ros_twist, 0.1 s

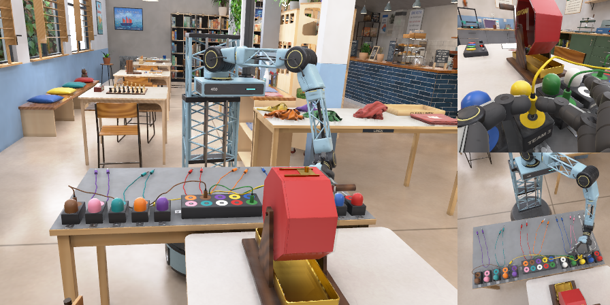R 893 154 71, 77 -62 -16, -63 -78 -2, 5, tips 0 -16 157, 30 89 178, 0 12 160, -30 91 178. Base. Camera 1984 -549 614, -91 29 -31, 30 95 4

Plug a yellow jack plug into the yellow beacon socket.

twist: {linear: {x: 0.000, y: 0.000, z: -0.054}, angular: {x: 0.00, y: 0.00, z: 0.00}}
gripper: {position: 0.000}
thumb: {thumb_x: 0.000, thumb_y: 0.020, thumb_z: -0.016}
index: {index_x: 0.000, index_y: 0.016, index_z: -0.003}
middle: {middle_x: 0.000, middle_y: -0.034, middle_z: -0.035}
ring: {ring_x: 0.000, ring_y: 0.016, ring_z: -0.002}
cmd_vel: {linear: {x: 0.000, y: 0.000}, angular: {z: 0.00}}
